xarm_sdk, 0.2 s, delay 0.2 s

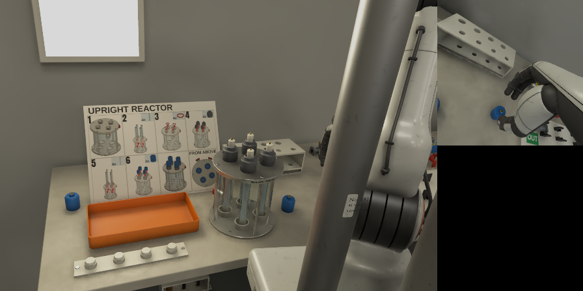R 546 -176 117, -1 1 -100, 100 1 -1, 53, tips 21 30 176, 34 103 178, 9 104 178, -14 57 94, -30 55 85. Base. Camera -405 374 642, 89 -16 -42, -15 -99 7
arm.set_servo_cartesian([546.0, -175.5, 117.4, -179.4, -0.5, 90.6])
arm.set_gripper_position(328)
arm.move_thumb(21.3, 29.6, 176.4)
arm.move_index(33.8, 103.2, 178.0)
arm.move_middle(9.4, 103.6, 178.2)
arm.move_ring(-14.0, 56.7, 93.8)
arm.move_little(-30.1, 55.2, 84.6)
base.move(0.0, 0.0, 0.0)

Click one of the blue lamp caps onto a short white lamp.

arm.set_servo_cartesian([548.6, -190.2, 78.3, -179.8, -0.2, 89.9])
arm.move_thumb(21.4, 29.9, 176.4)
arm.move_ring(-14.1, 57.1, 93.4)
arm.move_little(-30.1, 55.5, 84.6)
